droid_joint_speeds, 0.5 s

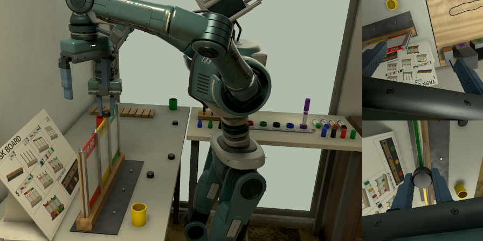R joints 122 10 -122 90 -56 69 163, 457 -22 283, 0 0 -100, -99 16 0, 29. L joints 142 40 -133 67 -54 101 151, 496 355 489, 0 0 -100, 70 71 0, 110. Torso joints 484. Base. Camera 449 1257 763, -19 -91 -37, -98 19 3

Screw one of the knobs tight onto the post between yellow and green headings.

[-0.09, 0.05, 0.13, 0.00, -0.14, 0.09, -0.77, 0.59, 0.00, 0.00, 0.00, 0.00, 0.00, 0.00, 0.00, 0.00, 0.000, 0.000, 0.000, 0.000]
